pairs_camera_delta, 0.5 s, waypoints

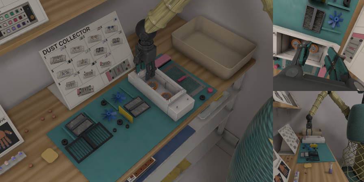R 39 -89 1380, 0 65 76, -66 -57 49, 53. Base. Camera 1124, 0 -65 -76

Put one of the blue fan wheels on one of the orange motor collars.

position x=-119 y=+71 z=+7 rotation rx=+0.0 ry=-0.1 rz=+0.1 | base forward=+0 left=+0 turn_left=+0.0
